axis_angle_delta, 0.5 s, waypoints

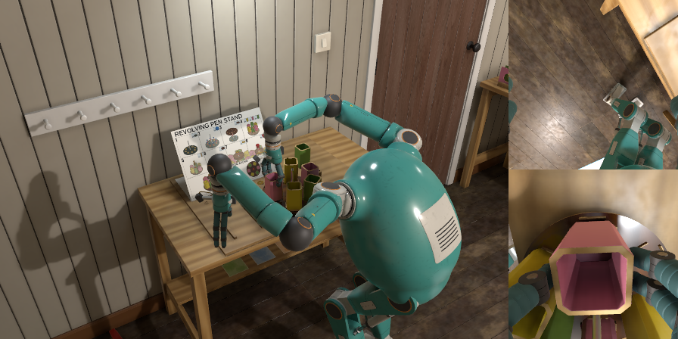R 416 168 933, -1 1 -100, 97 -23 -1, 53, tips 0 -36 145, 12 35 147, -12 34 147. L 262 548 1009, 0 0 -100, 61 -79 0, 126, tips 0 75 145, 12 -74 147, -12 -74 147. Base. Camera -673 1273 1998, 61 -57 -55, -69 -72 -3

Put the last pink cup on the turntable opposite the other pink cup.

right position: 0.1 -0.1 -1.6; gripper: 3.9; thumb: 0.0 1.2 -0.2; index: 0.0 -0.9 -0.1; middle: 0.0 -0.9 -0.1
left position: 0.1 0.0 0.0
base: 0.0 0.0 0.0
